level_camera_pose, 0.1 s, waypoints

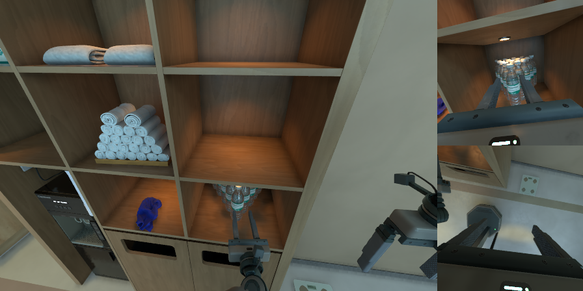R 413 434 198, 0 100 0, 99 0 -10, 128. L 95 565 446, -1 4 100, 100 0 1, 53. Base. Head 6 29. Camera 1638, 0 48 88, 100 0 0
R603609299500600500599500490128 L524641361499504600600500501053 B500500500 E500500

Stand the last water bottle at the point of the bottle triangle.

R603609300500600500599500490128 L523642355506505600600500494053 E497498
